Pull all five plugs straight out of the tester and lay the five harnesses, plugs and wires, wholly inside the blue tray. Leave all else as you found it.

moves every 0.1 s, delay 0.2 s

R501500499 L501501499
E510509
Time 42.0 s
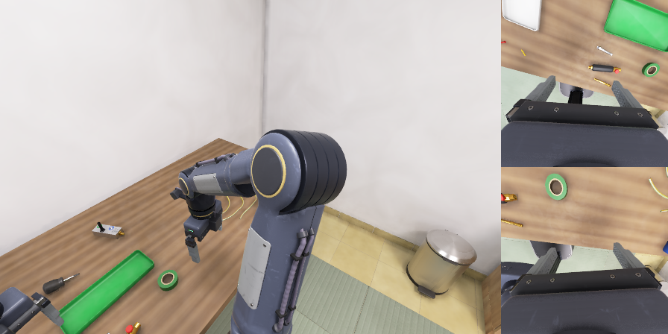C535 R470642357500600500540500591110e515542308 L398631288500600500540500591110e428549219 E434534

E535531
L500500498 E566558
L500500498 E588577
E589578
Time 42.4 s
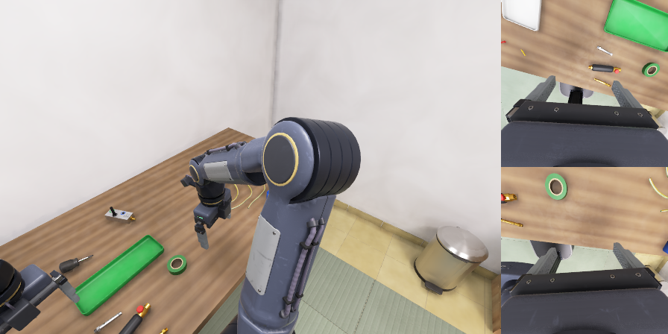C538 R480641360500600500547500588110e521541307 L403630296500600500547500588110e428548226 E438538

E566558
hold
hold
hold
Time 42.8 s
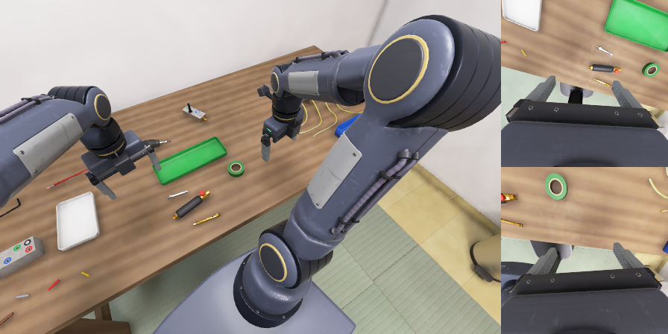C556 R525635362500600500574500567110e546535299 L431624328500600500574500567110e431542254 E458556

hold
hold
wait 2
B499498500
B497494501
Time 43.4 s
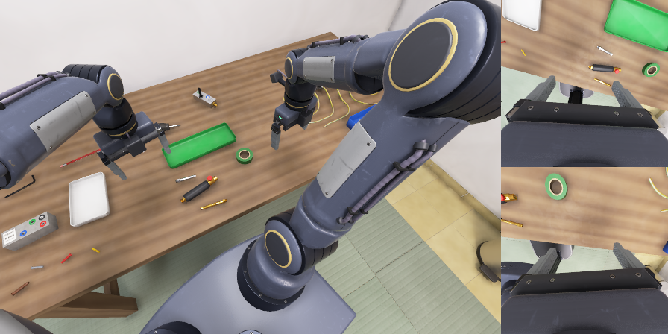C557 R530634362500600500576500565110e548534298 L434623331500600500576500565110e431541256 E460557

R500501499 B494488501
B491481502
B488474503
B486469503
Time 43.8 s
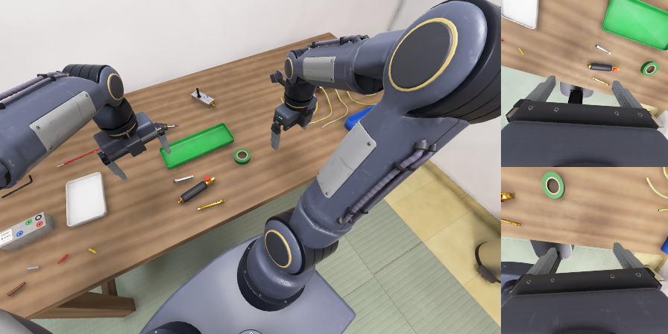C557 R530634362500600500576500565110e548534298 L435623331500600500576500565110e431541256 E460557

B483463503
B481458504
B478453505
B476450505
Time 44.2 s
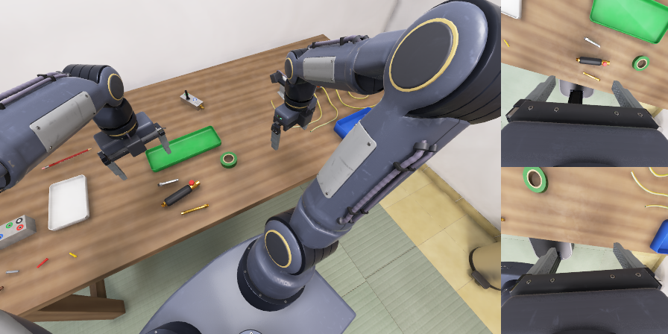C557 R530634362501600500576500565110e547535297 L435624331500600500576500565110e431541255 E460557

B475445505
B474441506
B473438507
B471435507
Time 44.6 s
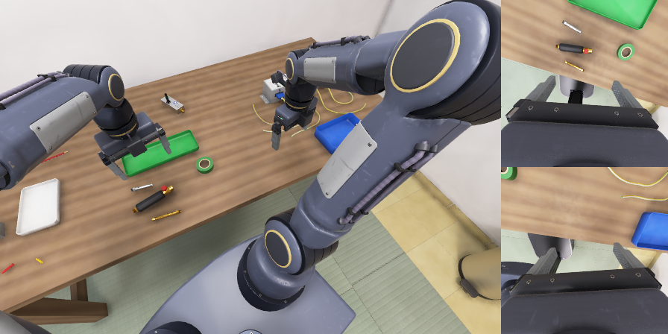C557 R530634362500600500576500565110e546535297 L435623331500600500576500565110e429541255 E460557

B471435507
B471435507
B470434507
B470434506
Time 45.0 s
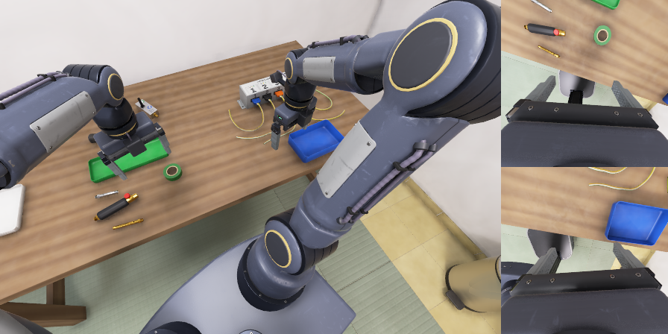C557 R529634362500600500576500565110e544534297 L434623331500600500576500565110e427541255 E460557

B470435506
B471437506
B472439507
B474442506
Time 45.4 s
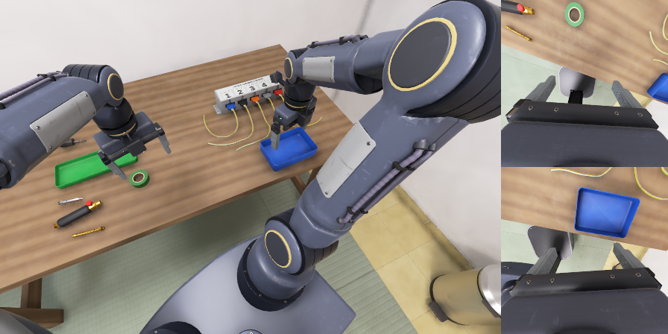C557 R529634362500600500576500565110e544534297 L434623331500600500576500565110e428541255 E460557

B475444506
B477449505
B479454505
B480457504
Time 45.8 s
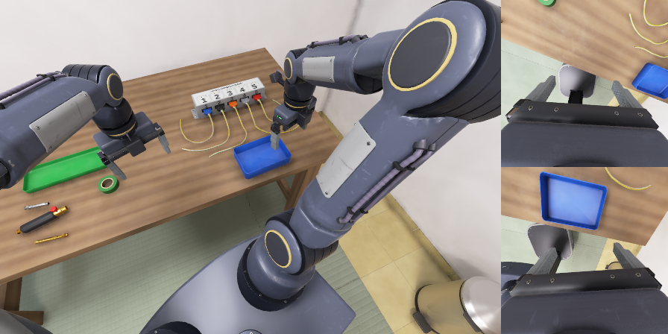C557 R529634362500600500576500565110e544534297 L434623331500600500576500565110e428541255 E460557

B483464503
B485469503
B489475503
B492480503
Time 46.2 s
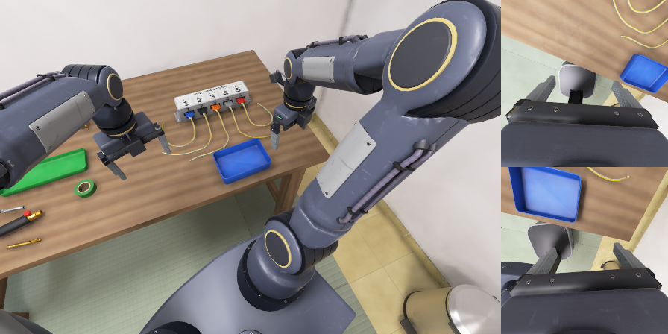C557 R529634362500600500576500565110e546535297 L434623331500600500576500565110e430541256 E460557

B494487501
B497494500
hold
hold
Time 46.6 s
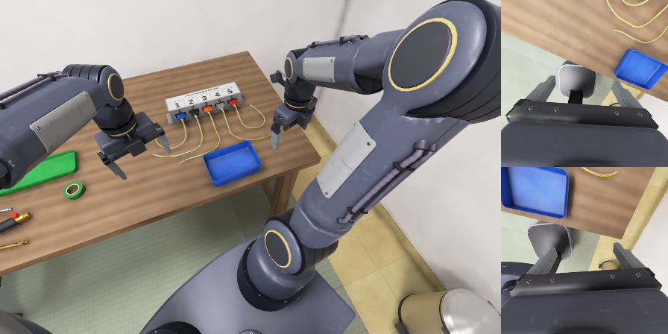C557 R529634362500600500576500565110e547534298 L434623331500600500576500565110e430541256 E460557

hold
hold
R491502506501501500460
R479503515502503501460
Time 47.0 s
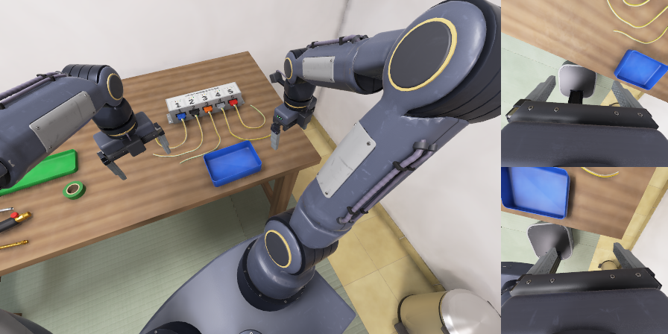C557 R529634362500600500576500565110e548535298 L434623331500600500576500565110e431541256 E460557

R469504523502504501460
R463504528503504501500 L499501499
R460505531504505502460
R459505532504505502460
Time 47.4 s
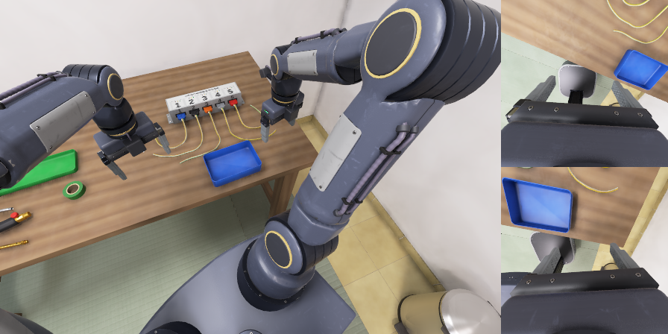C557 R520635370499600502579499561090e544535305 L434623331500600500576500565110e431541256 E460557

R460505531504505502500
R459506531504505502500
R459505532504506502500
R460505531503506502500
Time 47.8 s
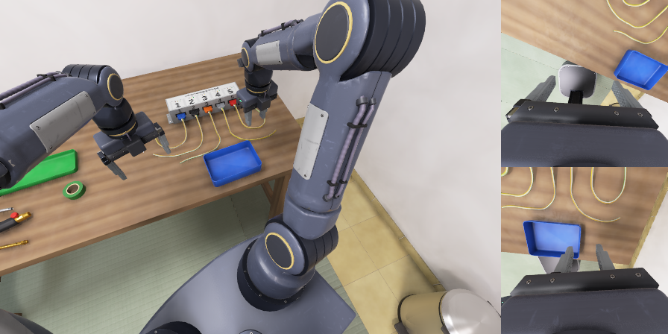C557 R502638384497600507584498555043e533538317 L434623331500600500576500565110e431541256 E460557

R459505531503505502500
R460505531504505502500
R460505532504505503500
R461505531504505503500
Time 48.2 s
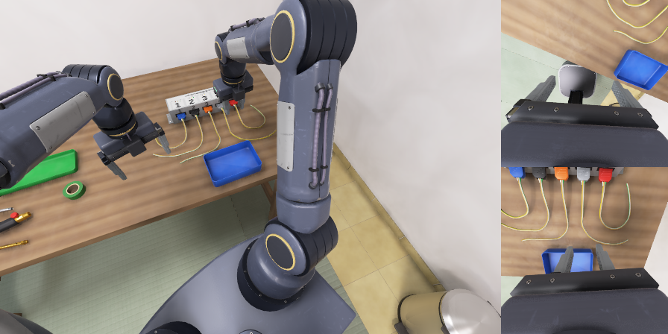C557 R484640398496599512588498548043e521544329 L434623331500600500576500565110e432541256 E460557

R461508531503505502500
R462512530503505502500
R468522527503504502500
R474532523503503502500
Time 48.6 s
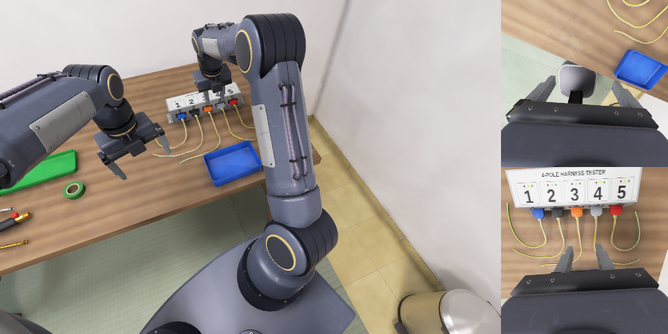C557 R467643412494598516591499541043e508554338 L435623331500600500576500565110e432541256 E460557

R485534516502502501500
R494529509
R499518503
hold
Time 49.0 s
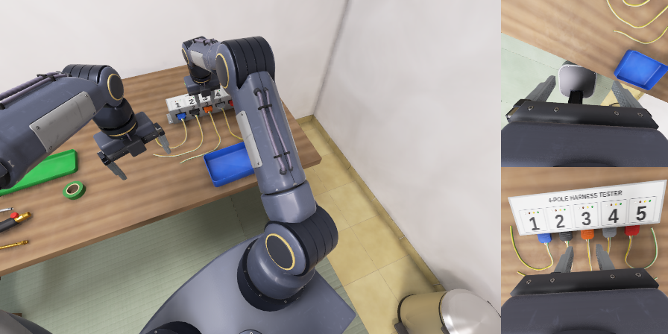C557 R458656421493598519593500537043e498567346 L435623331500600500576500565110e432541256 E460557

hold
hold
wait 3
R500500498
hold
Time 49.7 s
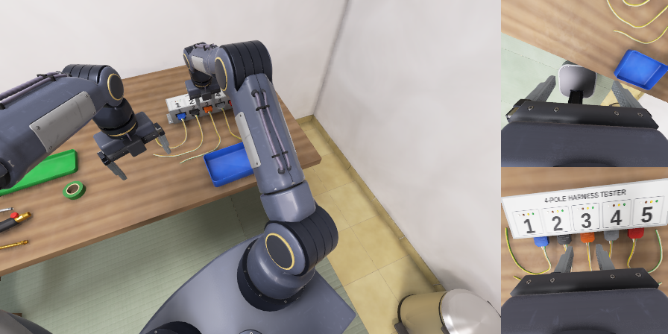C557 R457659422492598519593500537043e497569348 L435623331500600500576500565110e432541256 E460557

R500500498
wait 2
R501512503
R501524506
R500529506
R498524505
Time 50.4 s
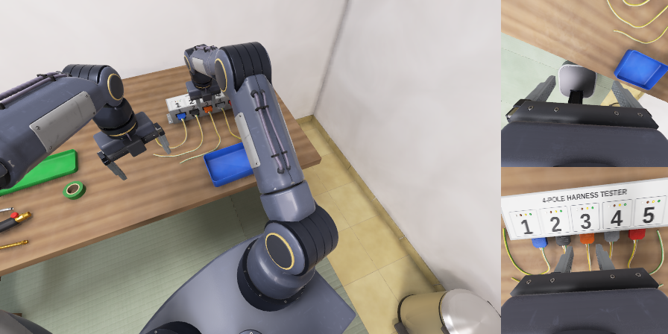C557 R458662423493598519593500537043e497571349 L435623331500600500576500565110e432541256 E460557

R498513504
R498504504
hold
hold
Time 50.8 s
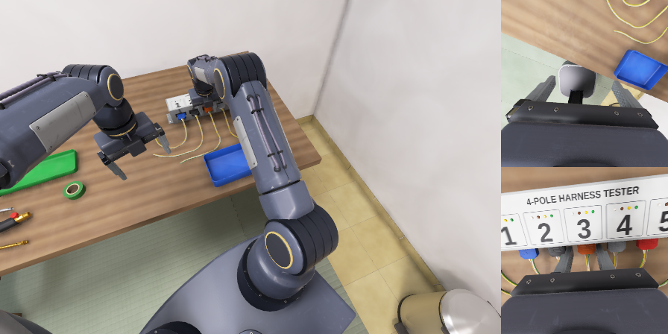C557 R457670425493598519593500537043e495578352 L435623331500600500576500565110e432541256 E460557

hold
R500500500
R500500501500500500472
hold
hold
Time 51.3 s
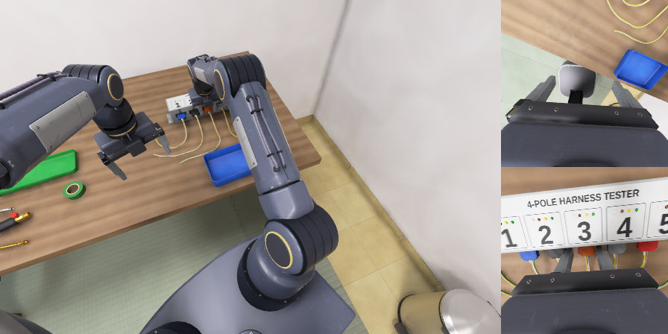C557 R457670426492598519593500537043e495579352 L435623331500600500576500565110e432541256 E460557

hold
hold
hold
R498500494
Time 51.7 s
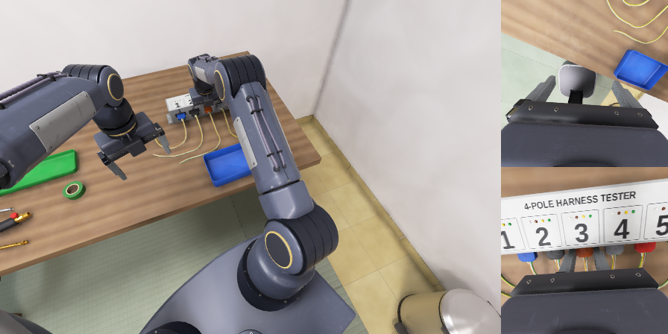C557 R457670427493598519593500537032e495579352 L435623331500600500576500565110e432541256 E460557

R504500479
R511501461
R514501453
R512501461
R507500485
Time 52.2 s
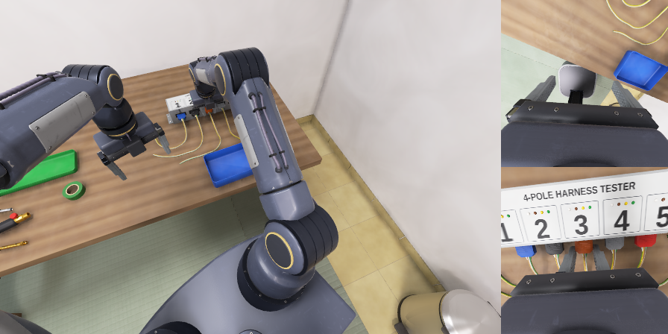C558 R460670421492597523593499536032e497572348 L435624330500600499576500565110e432541255 E460557

R502502495
hold
hold
R498499505500500500528
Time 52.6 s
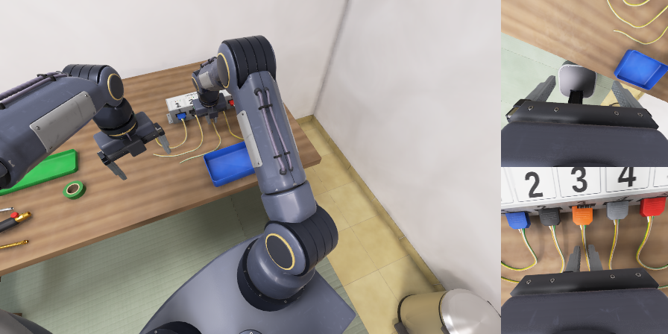C557 R462671412492598519593500537015e499567346 L435623331500600500576500565110e432541256 E460557

R495499511
R494500514
R494499514
R494499515
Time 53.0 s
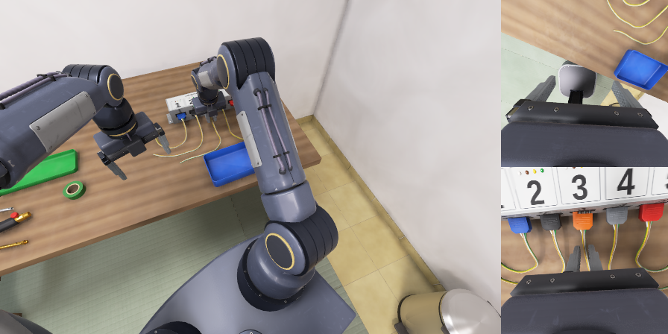C557 R461670415492598519593500537015e498568347 L435623331500600500576500565110e432541256 E460557

R493500515
R492500516
R493500515
R496501509
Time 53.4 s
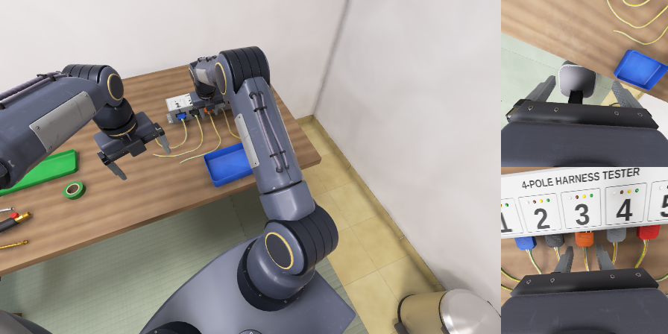C557 R458670422493598519593500537043e496575350 L435623331500600500576500565110e432541256 E460557

hold
hold
hold
hold
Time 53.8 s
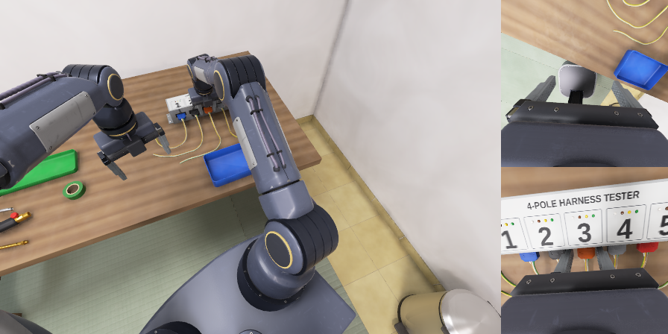C557 R457670426493598519593500537043e495579352 L435623331500600500576500565110e432541256 E460557

R500500499500500500472
hold
hold
hold
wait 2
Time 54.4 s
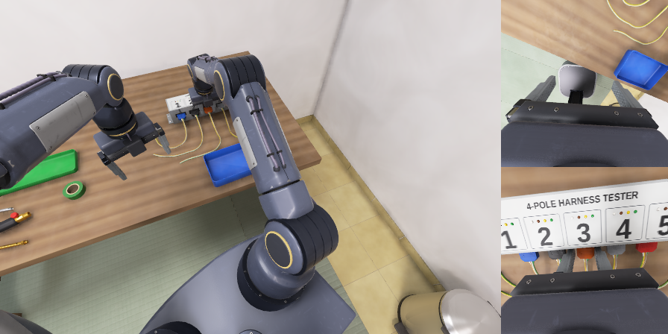C557 R457670427493598519593500536033e495579353 L435623331500600500576500565110e432541256 E460557

R499500494
R505500479
R511501463
R514501455
R511499471
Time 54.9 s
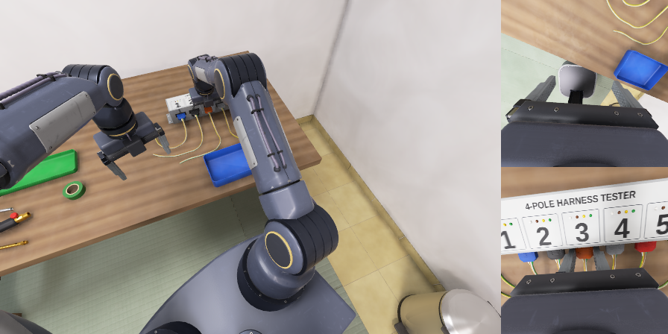C558 R458670425492597521593500536032e496576350 L435624330500600500576500565110e432541255 E460557

R505501486
R501501495500500500500
hold
hold
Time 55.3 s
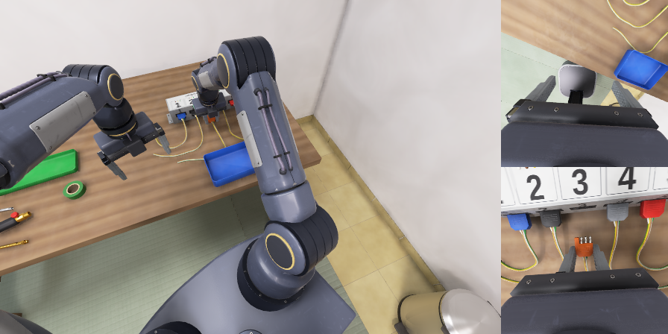C557 R462670413492598519593500537032e498567347 L435623331500600500576500565110e432541256 E460557

R500487498501498501500
R500472497503496501500
R500458496504494501500
R501451495505493501500
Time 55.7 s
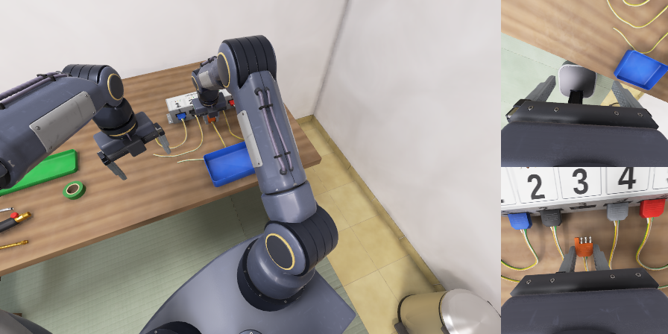C557 R462669412491598520593500538032e499565346 L435623331500600500576500565110e432541256 E460557

R500446496505492502500
R500447496505492502500
R500447496505492501500
R499448495505492501500
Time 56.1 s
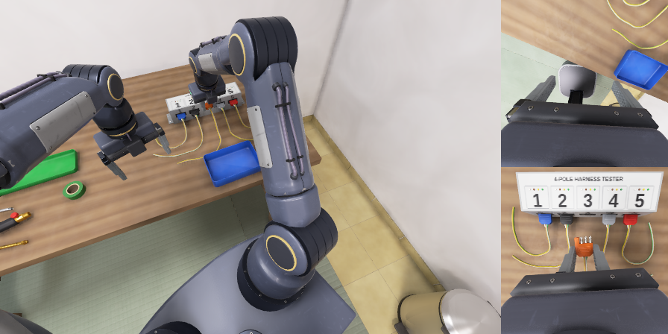C557 R462648411487596526588499547032e506554338 L435623331500600500576500565110e432541256 E460557

R500448496506493501500
R500448496506493501500
R500446496506492501500
R500448494506492501500
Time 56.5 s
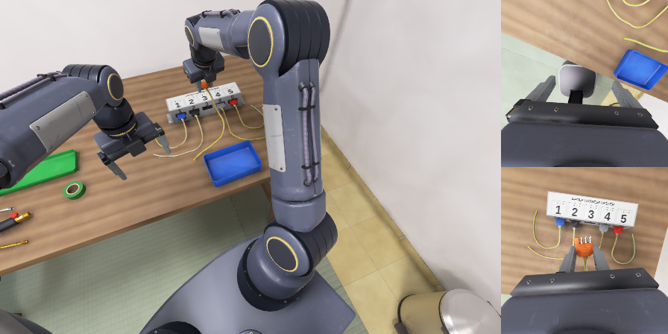C557 R462625410482593532582497557032e514545330 L435623331500600500576500565110e432541256 E460557

R500452487508490501500
R501456479510488500500
R501469471511487500500
R501481466511487500500
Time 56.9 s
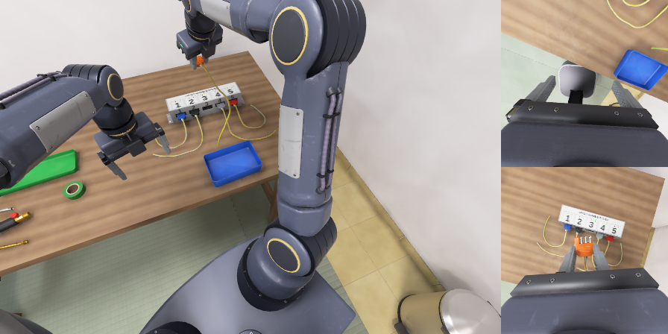C557 R462602407476589538574492567032e522540321 L435623331500600500576500565110e432541256 E460557

R502493462511487499500
R502499460511487499500
R502501464510489498500
R502502471509491498500
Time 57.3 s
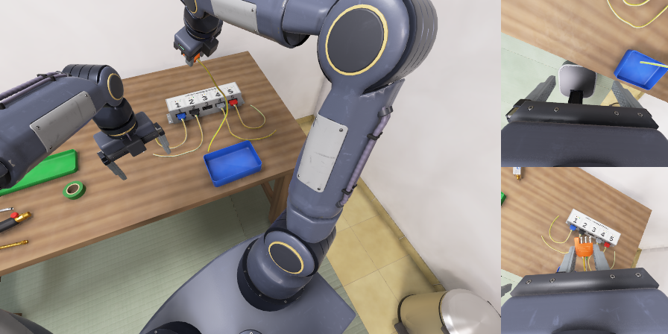C557 R463593394468582547560479577032e535535309 L434623331500600500576500565110e432541256 E460557

R501502482505495499500
R500501493501498500500
hold
hold
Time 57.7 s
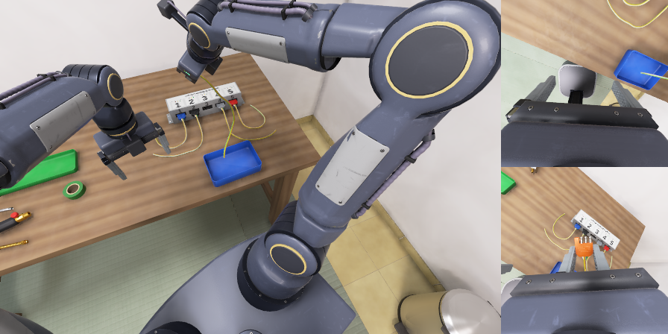C557 R463593382463576553549468581032e545534302 L434623331500600500576500565110e431541257 E460557

hold
hold
hold
hold
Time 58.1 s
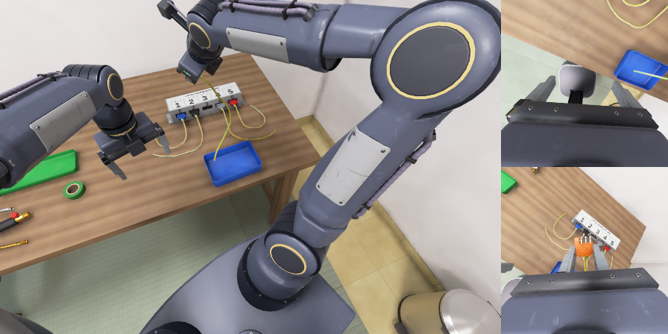C557 R463593382462577552548468582032e545534302 L434623331500600500576500565110e431541256 E460557

hold
hold
hold
hold
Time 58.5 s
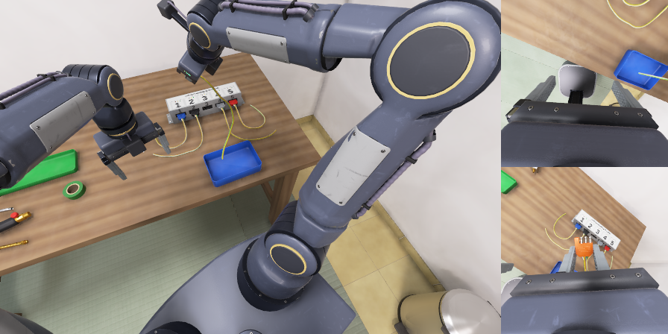C557 R464593382462577552548468582032e545534302 L434623331500600500576500565110e431541256 E460557

hold
hold
hold
hold
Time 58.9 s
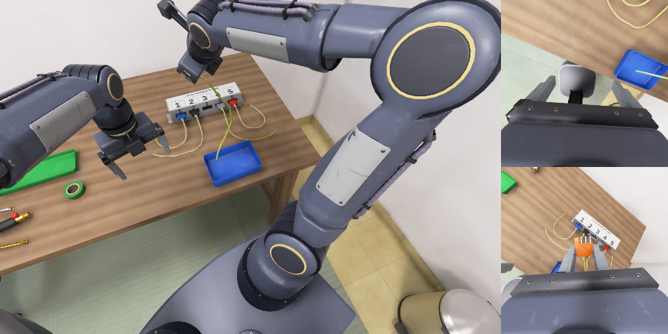C557 R464593382462577552548468582032e545534302 L434623331500600500576500565110e431541256 E460557

hold
hold
hold
hold
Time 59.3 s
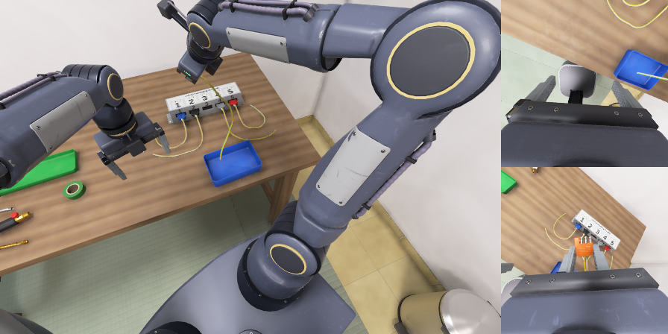C557 R464593382462577552548468582032e545534302 L434623331500600500576500565110e431541256 E460557

hold
hold
hold
hold
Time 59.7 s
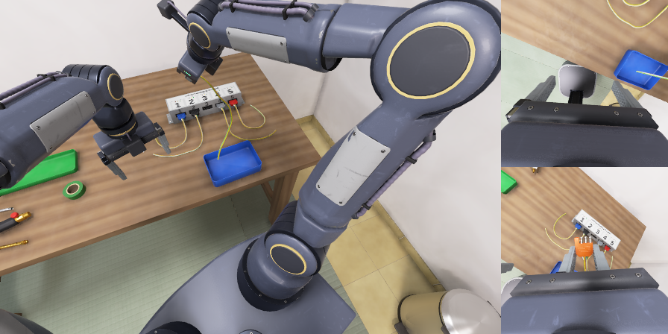C557 R464593382462577552548468582032e545534302 L434623331500600500576500565110e431541256 E460557

hold
hold
hold
R495513496
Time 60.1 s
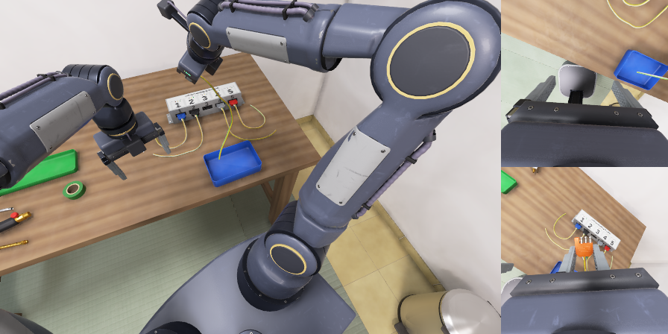C557 R464593382462577552548468582032e545534302 L434623331500600500576500565110e431541256 E460557

R490526494
R488533493
R489535492500499499500
R493538489498497498500
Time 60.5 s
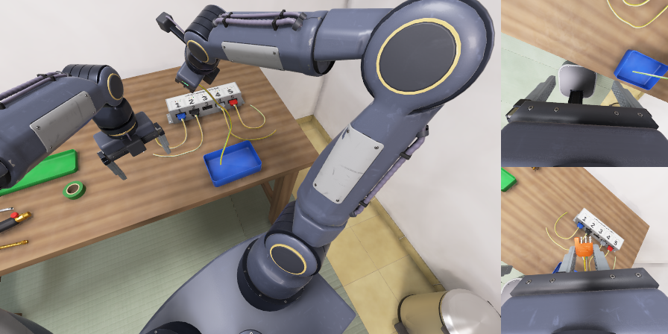C557 R461600381462577552548468582032e543534303 L434623331500600500576500565110e431541256 E460557

R498540487496495496500
R504541485493494494500
R508540484492492492500
R510541483491491492500
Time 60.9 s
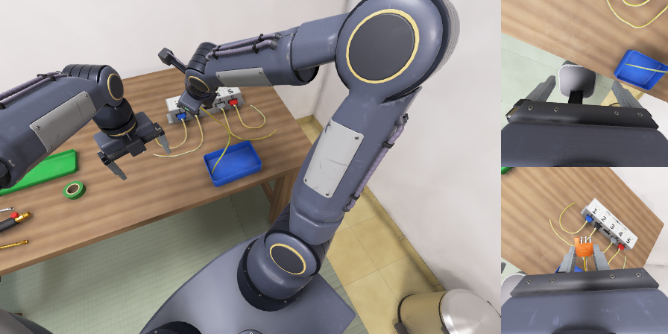C557 R459617377463580547543470585032e537534307 L434623331500600500576500565110e432541256 E460557

R510541484491491492500
R511541484491491493500
R511541483491491493500
R511540484491491493500
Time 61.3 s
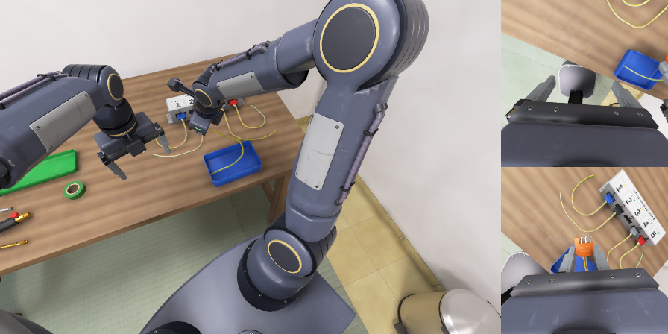C557 R463635370469590531528477593032e532536313 L434623331500600500576500565110e431541256 E460557

R510539485491491494500
R509536488493491496500
R508535491495492497500
R507530495497493498500
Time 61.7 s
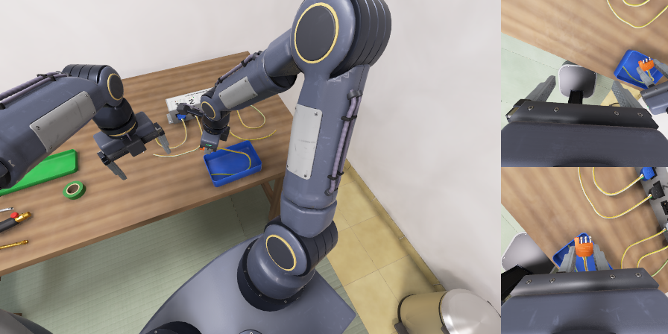C557 R467652364474595515513488598032e527540322 L434623331500600500576500565110e432541256 E460557

R507527498499494499500
R507525499500494499500
R506525499500494499500
R505523500501494499500
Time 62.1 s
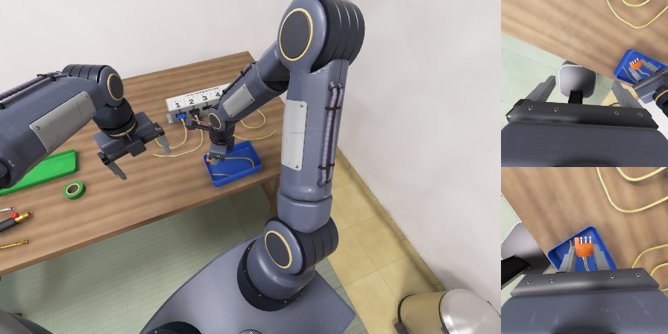C557 R470665363475597508502492600032e524545330 L434623331500600500576500565110e432541256 E460557

R505521500501495500512
R503513499
hold
hold
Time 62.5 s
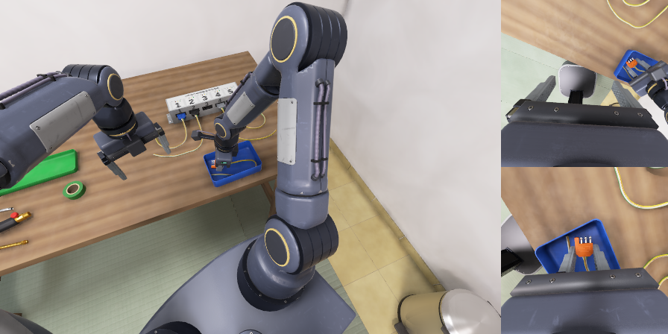C557 R473674363475597507494492599032e522550337 L434623331500600500576500565110e432541256 E460557

hold
hold
hold
hold
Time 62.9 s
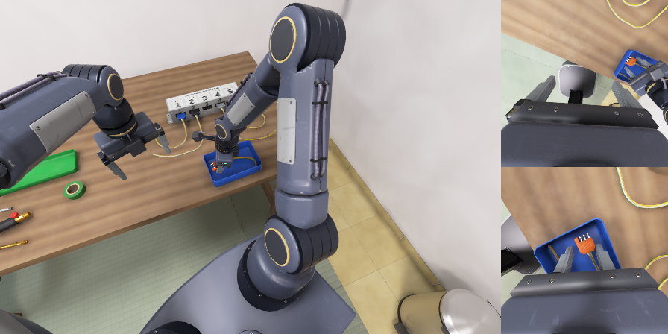C557 R473674363475597507494492599044e522551338 L434623331500600500576500565110e432541256 E460557

hold
R500484499500502500500
R500467499499505500500
R500462499499511500500
R500467502498516500500
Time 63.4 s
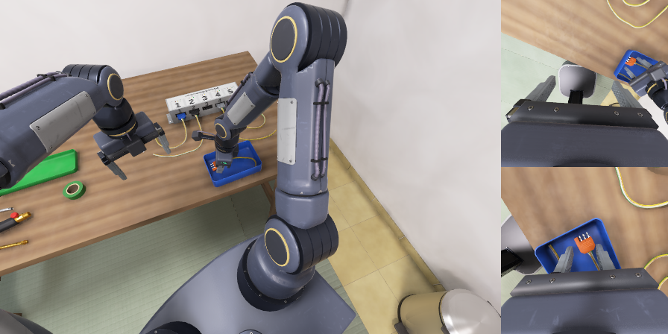C557 R473672363475597507495492600044e523550336 L434623331500600500576500565110e432541256 E460557

R500476510498518501500
R500485519498518501500
R501491528498518500500
R500495533499519500500
